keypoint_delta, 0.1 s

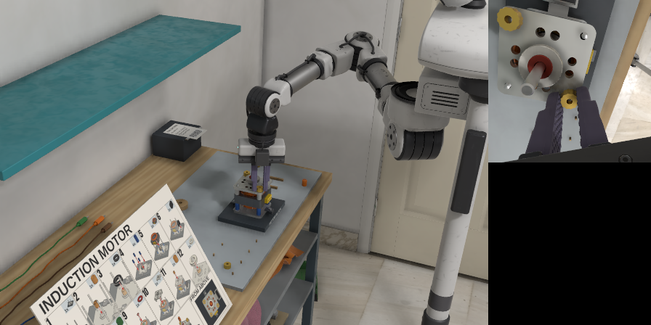R 57 796 1424, 0 100 -1, 100 0 4, 16. Base. Camera 1733, 1 46 89, 100 -2 0

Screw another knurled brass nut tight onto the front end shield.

R500500500490500500510500500 B500500500
